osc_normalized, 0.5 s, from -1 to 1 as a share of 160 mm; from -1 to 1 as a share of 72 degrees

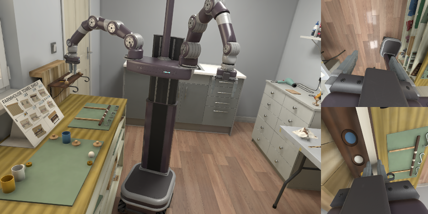R -15 -703 267, 2 0 -100, -26 97 0, 18. L 337 414 405, 0 0 -100, 0 -100 0, 94. Base. Camera 1524 352 739, -91 -20 -37, -25 96 10

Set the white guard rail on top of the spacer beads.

[-0.004, -0.001, -0.061, -0.003, 0.012, -0.001, 0.99, 0.000, 0.000, 0.000, 0.000, 0.000, 0.000, -1.00, 0.000, 0.000, 0.000]
